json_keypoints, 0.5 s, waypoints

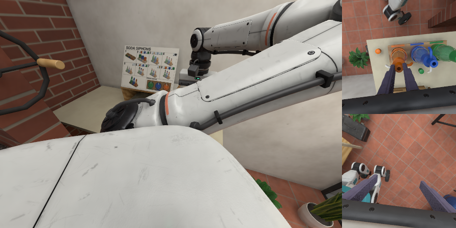R 264 -353 298, 0 0 -100, 0 -100 0, 128. L 257 463 235, 0 0 -100, -89 45 0, 23. Base. Head 79 38. Camera 86 84 533, 15 77 -62, 98 -19 0
{"right": {"points": [263.8, -352.8, 417.9, 263.8, -278.6, 298.0, 263.9, -426.6, 297.8]}, "left": {"points": [257.2, 462.6, 355.2, 238.0, 472.4, 235.2, 276.3, 453.0, 235.2]}, "base": [0.0, 0.0, 0.000], "head": [1.380, 0.669]}

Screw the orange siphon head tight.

{"right": {"points": [264.1, -351.9, 418.1, 264.1, -277.9, 298.1, 264.2, -425.9, 298.0]}, "left": {"points": [256.9, 461.8, 349.9, 256.5, 477.4, 229.9, 257.0, 446.5, 229.9]}, "base": [-0.1, 0.0, 0.000]}
